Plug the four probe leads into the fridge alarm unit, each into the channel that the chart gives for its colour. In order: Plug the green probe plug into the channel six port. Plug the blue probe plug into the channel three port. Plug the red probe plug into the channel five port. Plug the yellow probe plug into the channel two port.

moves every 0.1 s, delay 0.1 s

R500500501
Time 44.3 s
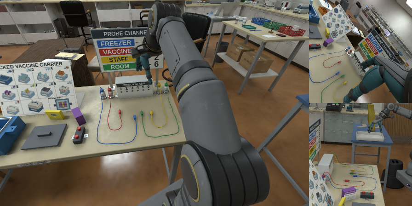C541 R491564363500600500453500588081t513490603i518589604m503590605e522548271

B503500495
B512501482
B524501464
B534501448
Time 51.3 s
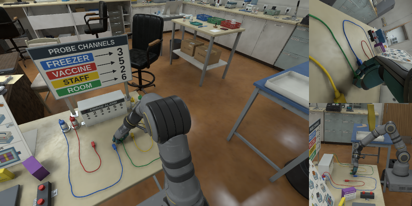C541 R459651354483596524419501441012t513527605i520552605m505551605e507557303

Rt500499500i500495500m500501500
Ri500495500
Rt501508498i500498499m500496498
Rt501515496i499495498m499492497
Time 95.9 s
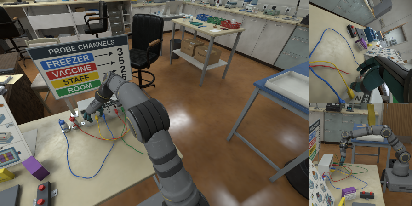C541 R432622363482596523421500439040t513513605i520566606m505566606e498561305

R514483475
R511487482
R506493490
hold
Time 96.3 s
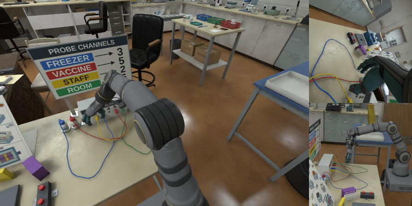C541 R436617356483596523421500438044t513511605i520568606m505568606e503556298

hold
hold
hold
hold
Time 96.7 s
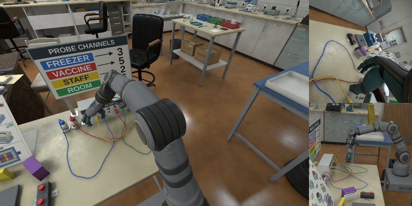C541 R436617355483596523421500438044t513511605i520568606m505568606e503556298

hold
hold
hold
hold
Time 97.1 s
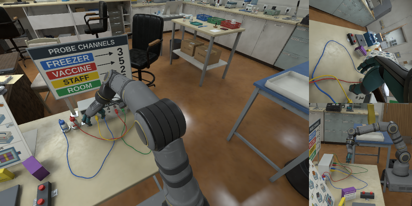C541 R436617355483596523421500438044t513511605i520568606m505568606e503556298

done
